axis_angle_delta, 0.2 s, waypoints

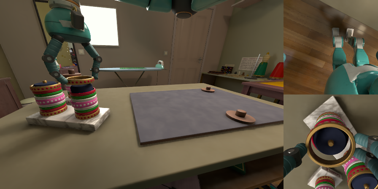R 505 -58 148, -1 2 -100, -25 97 2, 64, tips 0 -42 145, 12 40 147, -12 40 146. L 328 179 304, 0 0 -100, 0 -100 0, 126, tips 0 75 145, 12 -74 147, -12 -74 147. Base. Head -34 20. Camera 180 -52 192, 78 -53 -34, -56 -83 0

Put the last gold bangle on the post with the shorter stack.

right position: 0.0 0.0 -1.3; gripper: 5.0; thumb: 0.0 0.4 0.0; index: 0.0 -0.4 0.0; middle: 0.0 -0.4 0.0
left position: 0.0 0.0 0.0
base: 0.0 0.0 0.0
head: 0.2 -0.1
